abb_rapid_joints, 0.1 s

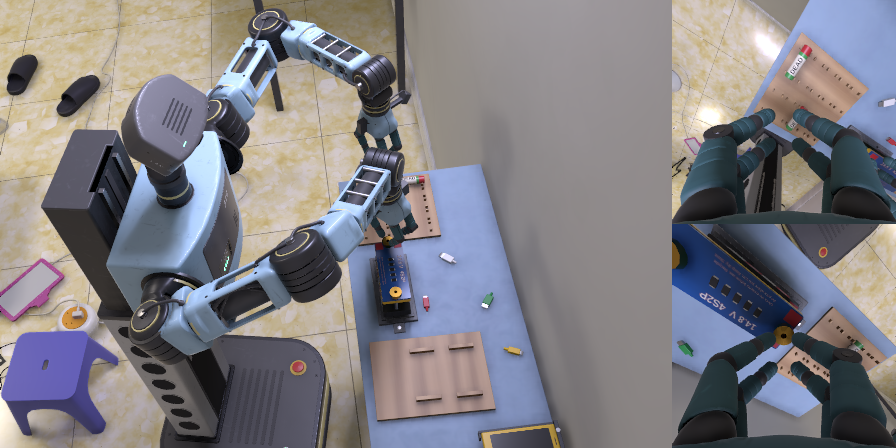R joints 115 -10 -113 75 -60 69 116, 428 131 114, 5 5 -100, -76 65 0, 15, tips 19 -16 131, 19 16 131, -19 15 131, -19 -15 131. L joints 109 81 -98 122 -82 97 -4, 386 324 151, 0 -1 -100, 70 -71 1, 17, tips 19 17 131, 19 -17 131, -19 -17 130, -19 17 131. Torso joints 620. Base. Camera 531 -813 1411, -14 59 -80, 99 11 -9
T_ROB_R: MoveAbsJ [115.0,-10.4,-112.8,74.6,-59.7,69.0,115.9], vmax, fine, tool0;
T_ROB_R: g_MoveTo 15.4;
T_ROB_R: Set_thumb [18.7,-15.9,131.1];
T_ROB_R: Set_index [18.6,15.7,131.1];
T_ROB_R: Set_middle [-18.6,15.2,131.0];
T_ROB_R: Set_ring [-18.6,-15.2,131.0];
T_ROB_L: MoveAbsJ [108.9,80.8,-97.7,122.1,-81.5,97.3,-4.0], vmax, fine, tool0;
T_ROB_L: g_MoveTo 17.5;
T_ROB_L: Set_thumb [18.5,16.9,130.9];
T_ROB_L: Set_index [18.6,-16.8,130.7];
T_ROB_L: Set_middle [-18.6,-17.1,130.4];
T_ROB_L: Set_ring [-18.6,17.0,130.5];
Set_torso [620.2];
Set_base [0.0,0.0,0.0];

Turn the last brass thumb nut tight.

T_ROB_R: MoveAbsJ [110.4,-8.6,-107.6,74.7,-63.5,72.3,77.7], vmax, fine, tool0;
T_ROB_R: g_MoveTo 14.5;
T_ROB_R: Set_thumb [18.4,-15.3,131.2];
T_ROB_R: Set_index [18.6,15.7,131.2];
T_ROB_R: Set_middle [-18.6,14.7,131.4];
T_ROB_R: Set_ring [-18.6,-14.7,131.4];
T_ROB_L: g_MoveTo 17.3;
T_ROB_L: Set_thumb [18.5,16.9,130.8];
T_ROB_L: Set_index [18.6,-17.4,130.7];
T_ROB_L: Set_middle [-18.6,-16.9,130.3];
T_ROB_L: Set_ring [-18.6,16.3,130.4];
Set_base [0.0,0.1,0.0];
